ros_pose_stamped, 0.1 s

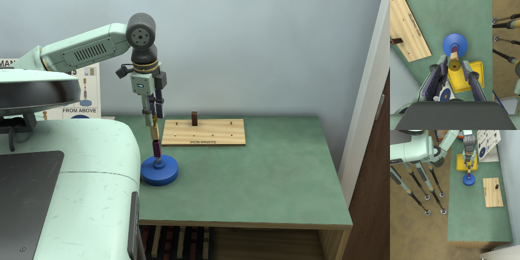R 495 -196 218, 0 0 -100, -92 39 0, 32. Base. Camera -387 -277 830, 80 -3 -61, -7 -100 -4
pose: {position: {x: 0.4952, y: -0.1958, z: 0.2183}, orientation: {x: -0.550, y: 0.835, z: -0.001, w: 0.001}}
gripper: {position: 0.0322}
base: {forward: 0.0000, left: 0.0000, turn_left: 0.000}

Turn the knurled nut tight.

pose: {position: {x: 0.4952, y: -0.1960, z: 0.2180}, orientation: {x: -0.555, y: 0.832, z: -0.001, w: 0.001}}
base: {forward: -0.0001, left: -0.0001, turn_left: 0.000}
